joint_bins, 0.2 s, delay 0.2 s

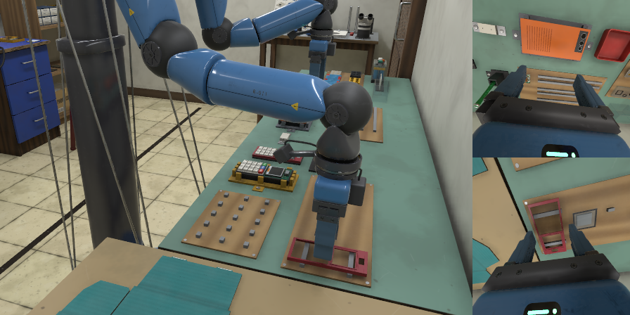R joints 11 23 66 0 -88 -12, 561 -306 44, 0 0 -100, -2 100 0, 67. L joints 27 4 109 0 -112 -27, 408 382 137, 0 0 -100, 0 100 0, 94. Torso joints 775. Base. Camera 608 -871 440, -31 85 -42, 93 35 2

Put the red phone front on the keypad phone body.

128 128 127 128 128 128 182 128 128 128 128 128 128 255 128 128 128 128
